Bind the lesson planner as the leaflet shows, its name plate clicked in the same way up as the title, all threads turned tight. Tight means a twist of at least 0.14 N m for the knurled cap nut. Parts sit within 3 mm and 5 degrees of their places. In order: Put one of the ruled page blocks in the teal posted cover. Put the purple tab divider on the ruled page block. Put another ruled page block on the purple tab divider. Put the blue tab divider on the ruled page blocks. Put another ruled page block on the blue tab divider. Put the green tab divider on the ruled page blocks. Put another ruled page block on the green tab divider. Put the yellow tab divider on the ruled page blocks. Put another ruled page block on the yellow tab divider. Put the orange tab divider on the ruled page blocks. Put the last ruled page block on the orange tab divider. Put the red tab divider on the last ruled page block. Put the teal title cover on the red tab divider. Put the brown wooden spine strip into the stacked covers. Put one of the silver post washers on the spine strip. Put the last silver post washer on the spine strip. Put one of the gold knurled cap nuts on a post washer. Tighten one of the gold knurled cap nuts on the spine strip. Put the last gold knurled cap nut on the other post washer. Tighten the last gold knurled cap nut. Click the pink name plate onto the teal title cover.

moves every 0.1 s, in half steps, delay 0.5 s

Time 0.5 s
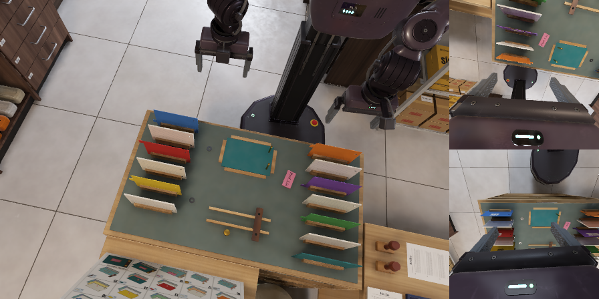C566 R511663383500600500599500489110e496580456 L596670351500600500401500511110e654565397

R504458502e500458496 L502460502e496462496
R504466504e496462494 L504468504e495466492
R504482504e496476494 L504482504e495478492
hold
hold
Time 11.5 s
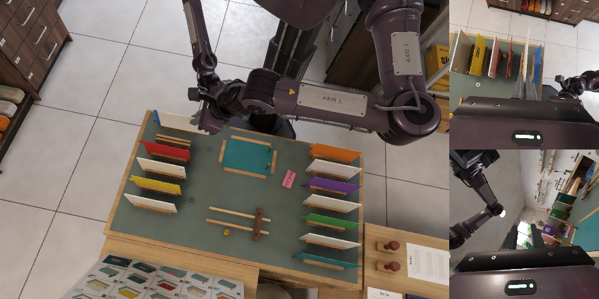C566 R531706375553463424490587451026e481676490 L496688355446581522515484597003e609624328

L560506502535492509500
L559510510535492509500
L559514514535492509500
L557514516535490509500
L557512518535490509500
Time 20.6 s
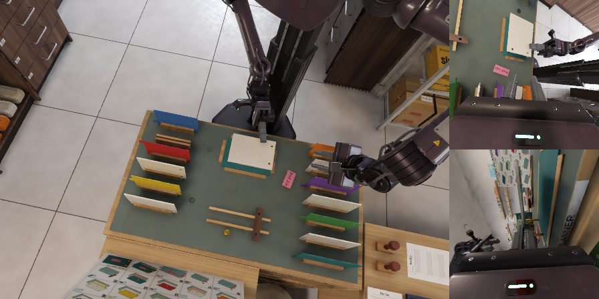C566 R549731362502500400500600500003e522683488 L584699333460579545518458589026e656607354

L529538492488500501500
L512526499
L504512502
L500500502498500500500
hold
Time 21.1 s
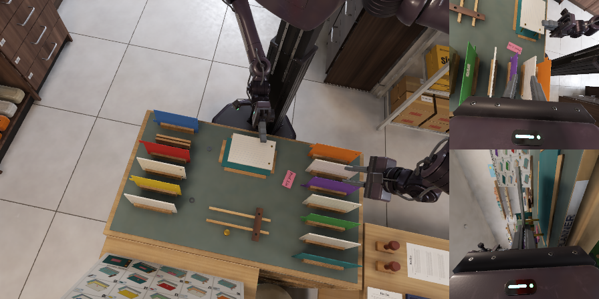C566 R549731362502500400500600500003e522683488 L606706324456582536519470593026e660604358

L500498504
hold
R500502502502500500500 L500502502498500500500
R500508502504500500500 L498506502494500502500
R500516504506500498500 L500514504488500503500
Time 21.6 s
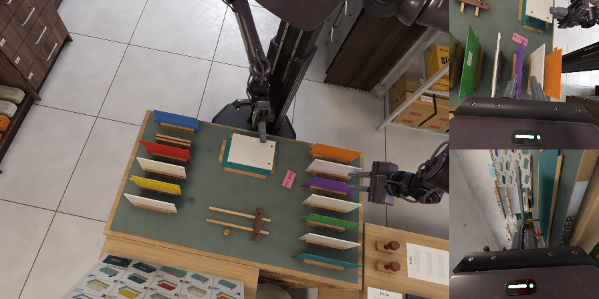C566 R549731362502500400500600500003e522683488 L608711323456584532519474595026e660605358

R500522504508500499500 L502526504482500505500
R500522504508500499500 L500532502476498504500
R500518502508500499500 L500532502474498504500
R500512502 L500526502478500504500
L500516502486500503500
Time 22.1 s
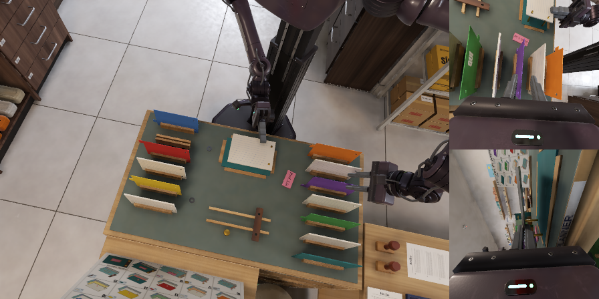C566 R549732362502502400500600502003e522683488 L608713323455584529520477595026e660604359

L498508502492500501500
hold
hold
hold
R500498504500500500510 L500498504498500500474
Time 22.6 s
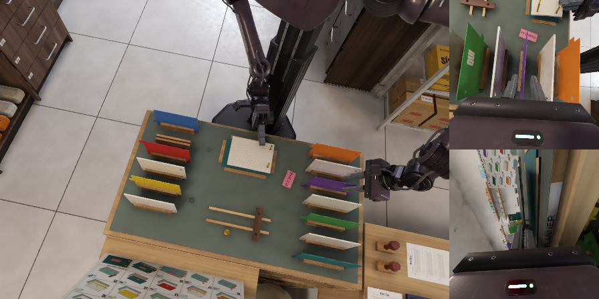C566 R549737362502509400501600509003e523683487 L608721323451586512520497598026e662602362

R500498504500500500507
hold
hold
hold
hold
hold
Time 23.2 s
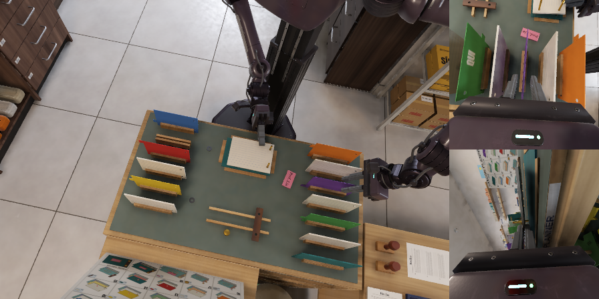C566 R549737362502509400502600509003e523683488 L608722323451587510520500598026e662602363

hold
R495498510 L502488502
R488498521 L502472502
R484496535 L498448504
R479490547 L492422505e517476539
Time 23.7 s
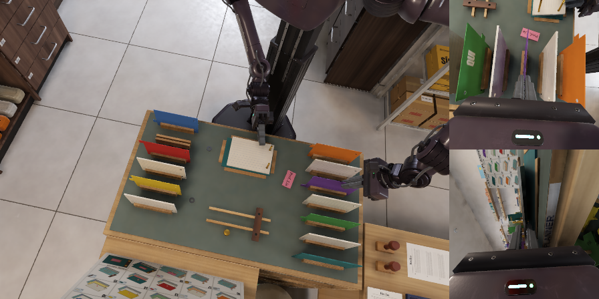C566 R549737362502509400502600509010e523683488 L608722323451587510520500598001e662602363

R479476547 L483406507e517474545
R485454539 L473400510502500500500e513478541
R488444527496498502516 L459410515508498503500e508488527
R487444519490492503500 L438426524518496505500e500502502
R485454513486486505500 L422450531528494508500e495516480
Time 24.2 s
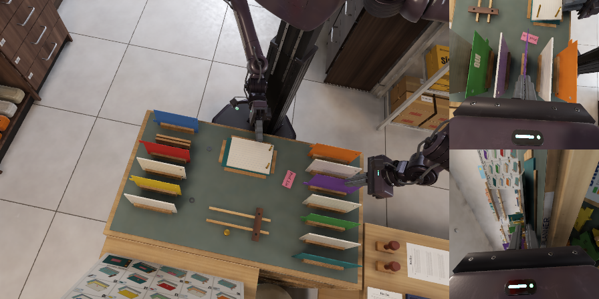C566 R545736368502509400501600509010e520681494 L608711323451587509520501598001e665598369

R484464505481484507500 L413470534533492508500
R484470501481484507500 L413482536535492509500
R486474501481484507500 L417490538535492509500
R488476501481484509500 L423492537533492510500
R488478501481482509500 L427496537533492510500
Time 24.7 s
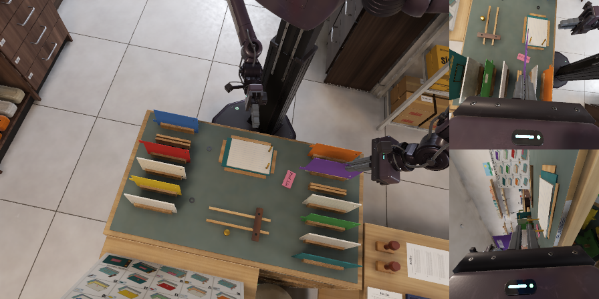C566 R542724375506504400499600504015e513679504 L597690328449584516518492598001e667595375

R486478503481482507500 L433500535535492509500
R486478503481484507500 L436504532535492509500
R488478503481484507500 L440508530535490509500
R488478501481482507500 L442510530535490509500
R486478503481482507500 L446512530533490510500
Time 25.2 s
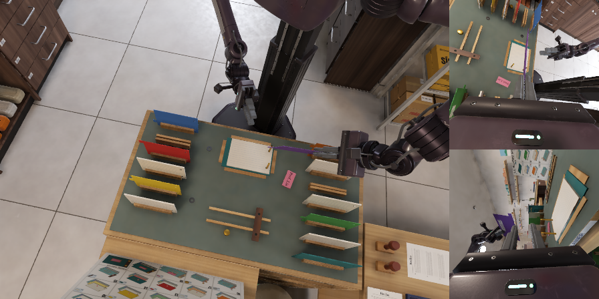C566 R538716375523487404492599485026e499678502 L572687338439569539511459590001e662603361

R486478503481484507500 L446512528533490510500
R488478503481484507500 L446512528533492508500
R488480505481484507500 L448512528533492508500
R490482503483486507500 L456510523530492508500
R492486503490490505500 L469506518522494506500
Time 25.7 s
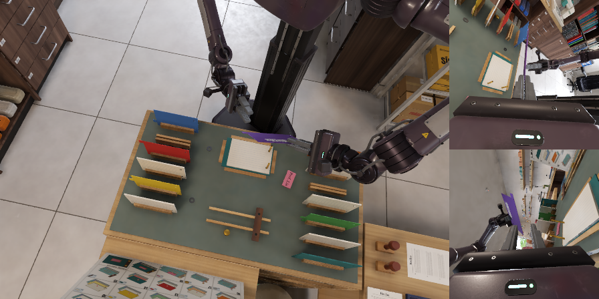C566 R534711375538475411490594469026e491677498 L557689345432550553509434574001e656609353

R496490504494494502500 L481502511512496503500
L494500506
hold
hold
hold
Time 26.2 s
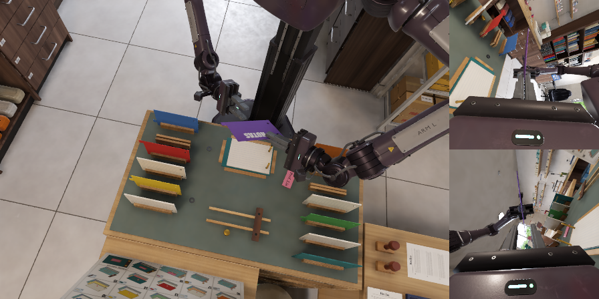C566 R531706375551464422490588453026e482676491 L543693351425528560510415552001e647617345

hold
hold
R498500504
L500498504
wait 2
R507494492
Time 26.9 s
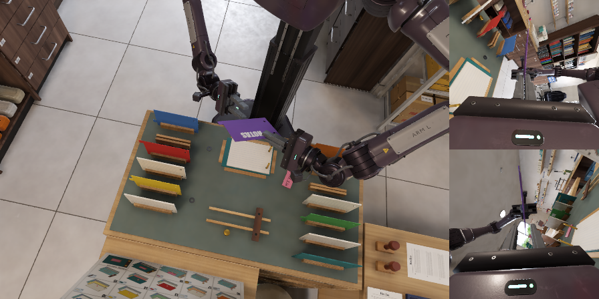C566 R531705375553463424490587451026e481676490 L542693351424525560510413549001e646619344

R515490483
R522484471
R526482468
R524484472
R518488479500500502500
hold
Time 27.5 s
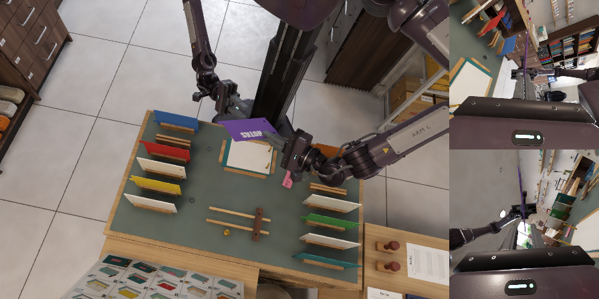C566 R531705374553463424490587451026e482676489 L542693352424525560510413549001e646619344

R500496500
hold
R500498504500500500474
hold
hold
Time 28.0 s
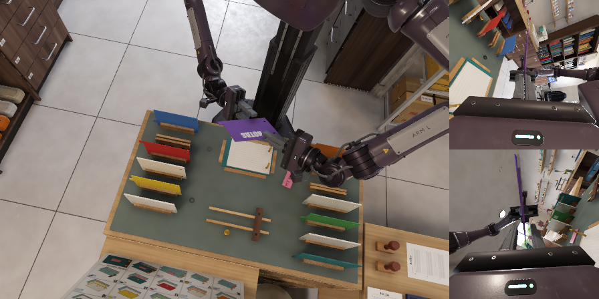C566 R537701366553463424490587451026e483678484 L542693351424525560510413549001e646619344

R500500502
hold
hold
hold
hold
L500498504500500500525
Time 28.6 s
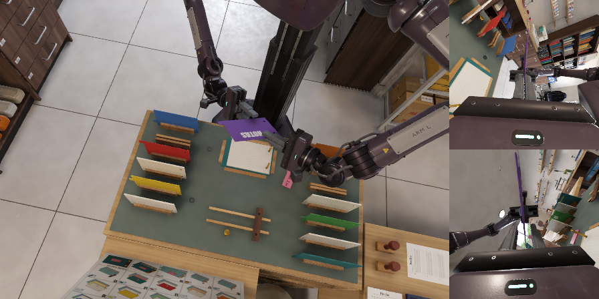C566 R537701366553463424490587451015e483678484 L542693351424525560510413549001e646619344

hold
hold
hold
hold
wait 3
L506498498
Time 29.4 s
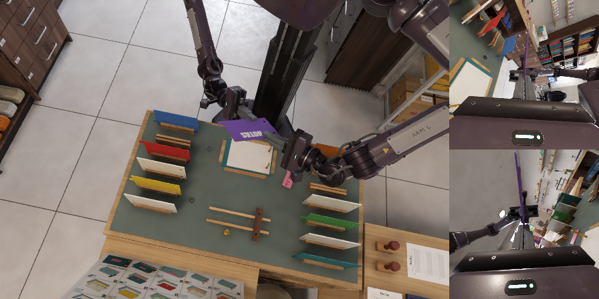C566 R537701366553463424490587451000e483678484 L542693352424525560510413549004e646619344

L517494489
R495502510500502498500 L531488480498502500500
R491510519 L544486471494504498500
R493520520506508496500 L540490475486508493500
R503530508515516493500 L525500490479514488500
R516534495521522489500 L512506501475518486500
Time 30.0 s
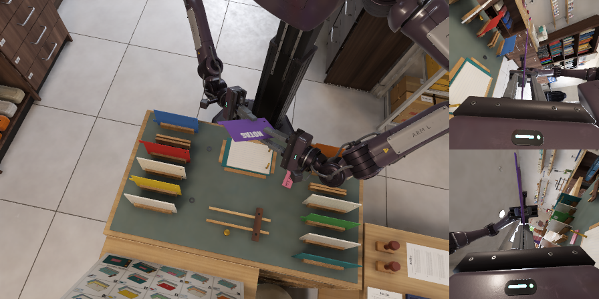C566 R537701366553463424490587451000e483678484 L543693351424525560510413549025e647619345

R521534487523524490500 L508506503475520486500
R523534488523526490500 L508508501475520486500
R523536490523526488500 L510508501475520486500
R523536490523524488500 L510506503475520486500
R523536490523524490500 L510506503475520486500
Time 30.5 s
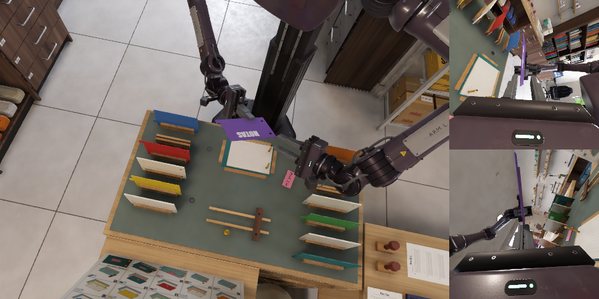C566 R537707368545467417490591459000e490680489 L552692345430537562509419558025e648615346

R521536489523524490500 L508506501475518486500e485494485
R523534492523524490500 L508506499475518486500
R519528493519522491500 L508504499479516488500
R512520497513516493500 L506504502487510491500
R506512498506508496500 L502502502492506495500
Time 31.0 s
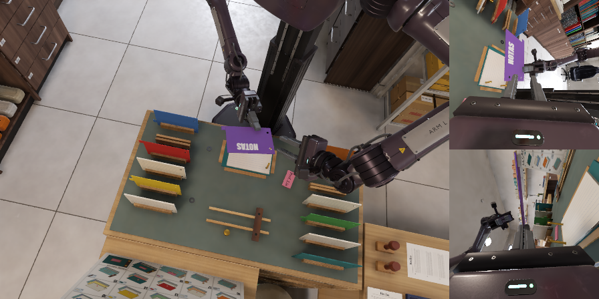C566 R543716365523482404493598480000e504682492 L554694344446557562511432573025e646615343

hold
R500500502 L500498504
R500498504500500500500
hold
hold
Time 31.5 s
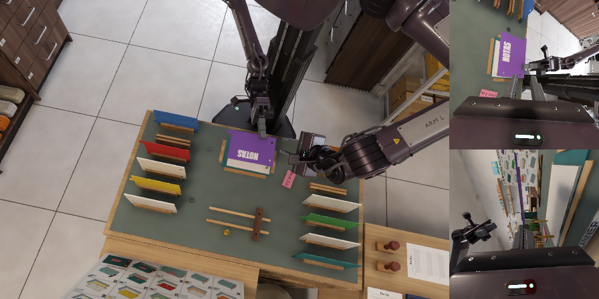C566 R548725362502499400500600499000e521682491 L556696344462574555516447583025e643614341

hold
R502504502
R502510502
R502514502
R502514504500498500500
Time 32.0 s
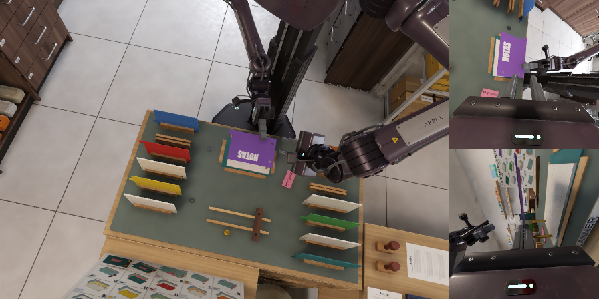C566 R548725362501500400500600500000e521682491 L556696344463575555517447583025e643614341

R500514504
R500512502 L502498504
R500512502 L516500501498500500500
R500510502 L534502498496500502500
L562506498492500503500
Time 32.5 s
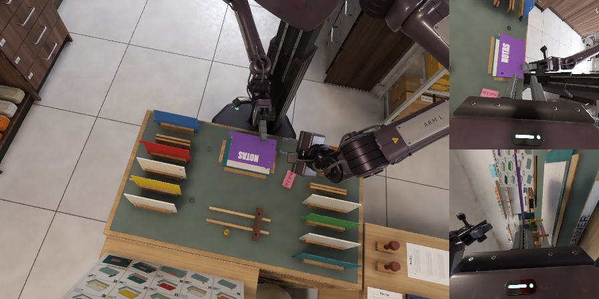C566 R549728362502500400500600500000e522682490 L556696344463575555517447583025e643614341

L584510496490498503500
L597510493488498503500
L599510493488500503500
R500500504 L597510493488500503500
L595510491488500503500
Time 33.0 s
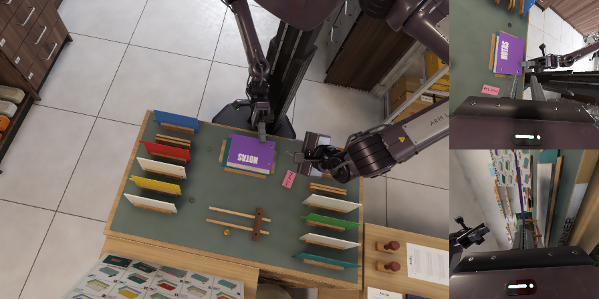C566 R548731361502500400500600500000e522683488 L564696343462576553517450585025e648613345

L595512493488500503500e529482550
L591518492488498503500e525484546
L577530493488498503500e518490533
L560542496486500503500
L538542497488502503500
